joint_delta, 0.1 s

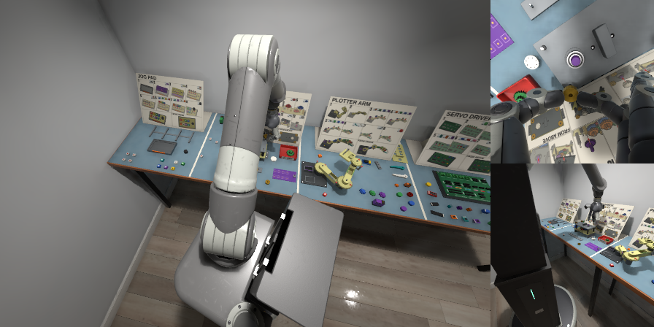R joints 74 42 -7 95 -1 48 -82, 175 -580 122, 5 -2 -100, 94 -32 5, 17, tips 0 -23 158, 30 102 174, 0 17 160, -30 95 176. Torso joints 866. Base. Head -64 56. Camera -29 92 873, 25 -50 -83, -90 -44 0

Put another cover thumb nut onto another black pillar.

R501504501501502494501485t500505498i500506495m500494497 B500500500
